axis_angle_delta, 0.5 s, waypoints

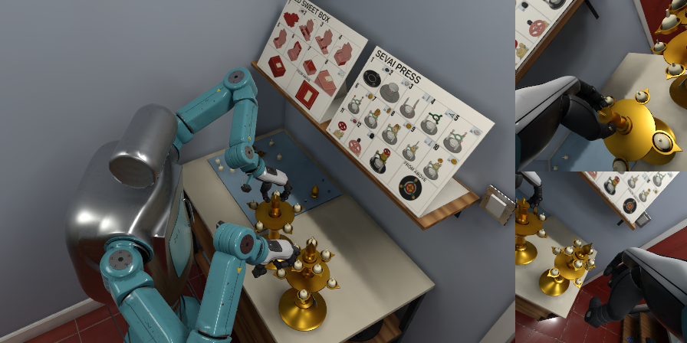R 428 -202 418, 0 0 -100, 90 44 0, 31, tips 16 15 107, 16 78 107, 6 43 74. L 422 137 301, 1 0 -100, -96 -27 -1, 32, tips 15 -23 125, 24 -70 125, 7 -71 126. Base. Camera 420 -787 1347, -4 70 -71, 100 5 -1

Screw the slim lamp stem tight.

right position: 0.0 -0.1 0.0; gripper: 3.0; thumb: 0.0 0.0 0.0; index: 0.0 0.0 0.0; middle: 0.0 0.0 0.0
left position: 0.0 -0.1 0.0; rotation: 0.05 0.13 -0.99 2.9; gripper: 2.1; thumb: 0.0 -0.6 0.0; index: 0.0 0.4 0.0; middle: 0.0 0.6 0.0
base: 0.0 0.0 0.0
